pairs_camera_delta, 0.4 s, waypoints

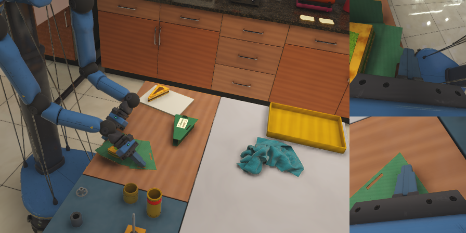R -147 214 1542, 68 72 13, -43 53 -73, 0. L -337 101 1661, -57 81 -11, -75 -47 46, 0. Base. Camera 1140, 7 -79 -61

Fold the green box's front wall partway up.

R: position x=-3 y=+8 z=+6 rotation rx=+0.5 ry=-0.6 rz=+1.0 | L: position x=-2 y=-1 z=+1 rotation rx=-0.2 ry=-0.1 rz=-0.3 grip=+1 | base forward=+0 left=+0 turn_left=+0.0
